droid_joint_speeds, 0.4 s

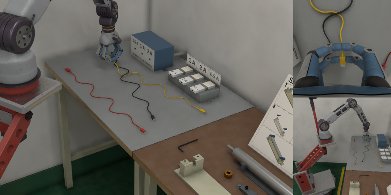R joints -1 57 94 -8 30 -152, 806 -5 47, -1 -7 -100, -94 35 -2, 0, tips 19 -6 130, 18 3 130, -18 14 129, -18 -13 129. Torso joints 527. Base. Camera -879 -1163 1096, 74 42 -52, 51 -86 2

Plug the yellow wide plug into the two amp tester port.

[0.12, -0.01, -0.03, 0.05, 0.10, 1.02, 1.00, 0.000, -0.003, 0.000, 0.000, 0.007, 0.006, 0.000, 0.005, 0.005, 0.000, -0.002, 0.005, 0.000, 0.000, 0.000, 0.000]
